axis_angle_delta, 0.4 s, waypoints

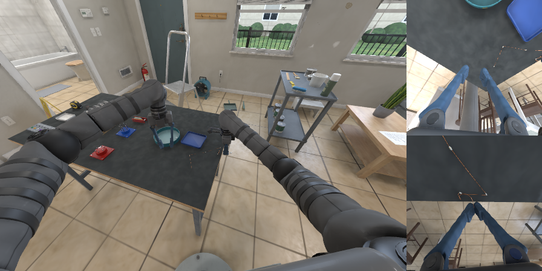R 618 -231 1, -3 -8 -100, 96 -29 0, 0. L 584 96 155, -21 -2 -98, 7 -100 0, 30. Camera 102 -13 633, 73 -11 -67, -15 -99 0

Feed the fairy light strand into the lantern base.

right position: -0.1 0.3 1.2
